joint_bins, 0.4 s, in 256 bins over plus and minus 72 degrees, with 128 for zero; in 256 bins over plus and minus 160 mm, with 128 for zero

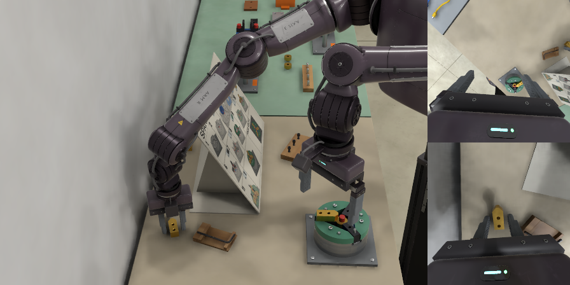R joints 71 27 -112 32 -58 16 41, 588 -364 17, 0 1 -100, -89 46 1, 40. L joints 124 19 -116 92 -75 31 159, 506 80 368, 0 0 -100, 0 -100 0, 110. Torso joints 888. Base. Camera 1168 626 1161, -47 -64 -61, -78 63 -5

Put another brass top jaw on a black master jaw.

128 128 128 127 128 129 128 0 128 128 128 128 128 128 128 255 128 128 128 128
